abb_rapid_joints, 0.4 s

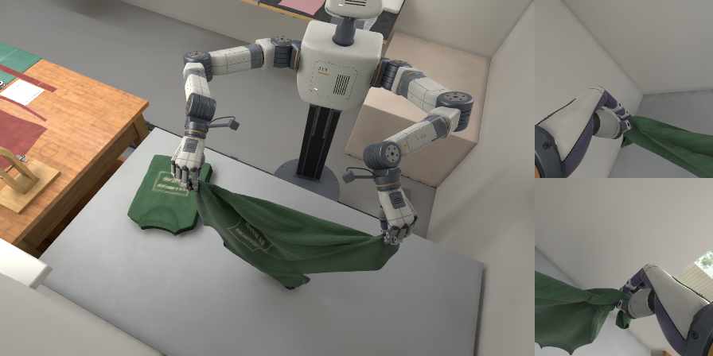R joints 99 50 -79 78 65 -53 30, 749 -307 488, 42 4 -91, 91 8 42, 1, tips 14 36 125, 21 52 126, 3 53 127, -13 48 122, -27 49 109. L joints 116 27 -106 70 58 -79 77, 753 242 489, 28 19 -94, -80 -50 -34, 0, tips 16 -37 125, 21 -51 126, 9 -51 126, -13 -47 122, -28 -49 109. Torso joints 776. Base. Camera 1175 -4 1299, -53 -12 -84, -27 96 4
T_ROB_R: MoveAbsJ [99.3,49.6,-79.3,78.3,65.1,-52.6,29.8], vmax, fine, tool0;
T_ROB_R: g_MoveTo 1.3;
T_ROB_R: Set_thumb [13.5,35.9,124.7];
T_ROB_R: Set_index [21.5,51.7,126.1];
T_ROB_R: Set_middle [2.5,52.8,126.5];
T_ROB_R: Set_ring [-12.6,47.5,122.2];
T_ROB_R: Set_little [-27.5,49.0,109.2];
T_ROB_L: MoveAbsJ [115.8,26.8,-106.4,70.4,57.7,-78.6,77.1], vmax, fine, tool0;
T_ROB_L: g_MoveTo 0.0;
T_ROB_L: Set_thumb [16.1,-37.3,125.2];
T_ROB_L: Set_index [21.1,-51.5,126.0];
T_ROB_L: Set_middle [8.5,-51.2,125.9];
T_ROB_L: Set_ring [-12.6,-46.9,121.5];
T_ROB_L: Set_little [-28.0,-49.2,109.1];
Set_torso [776.2];
Set_base [0.0,0.0,0.0];

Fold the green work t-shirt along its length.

T_ROB_R: MoveAbsJ [99.1,49.8,-79.5,78.6,65.0,-52.3,30.1], vmax, fine, tool0;
T_ROB_R: g_MoveTo 0.0;
T_ROB_R: Set_thumb [20.7,79.1,100.6];
T_ROB_R: Set_index [18.3,26.2,113.2];
T_ROB_R: Set_middle [4.8,38.5,119.1];
T_ROB_R: Set_ring [-12.5,47.0,122.0];
T_ROB_R: Set_little [-27.4,49.0,109.2];
T_ROB_L: MoveAbsJ [115.7,27.0,-106.6,70.9,57.5,-78.4,77.5], vmax, fine, tool0;
T_ROB_L: Set_thumb [21.2,-80.7,100.4];
T_ROB_L: Set_index [18.5,-25.5,113.3];
T_ROB_L: Set_middle [4.7,-37.9,118.4];
T_ROB_L: Set_ring [-12.6,-46.9,121.1];
T_ROB_L: Set_little [-27.9,-49.2,109.1];
Set_torso [820.4];
Set_base [0.0,-0.1,0.0];
